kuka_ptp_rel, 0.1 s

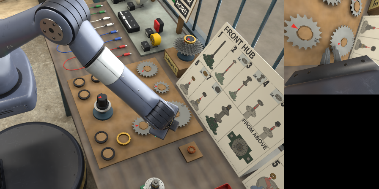R joints 44 64 63 38 55 -14, 555 -329 22, 40 30 -86, 69 52 50, 13. Torso joints 506. Base. Camera 213 -766 828, 30 56 -77, 92 -40 7

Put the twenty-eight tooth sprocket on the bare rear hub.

PTP_REL {A1 0.15, A2 0.30, A3 -0.06, A4 1.34, A5 0.28, A6 -1.01}
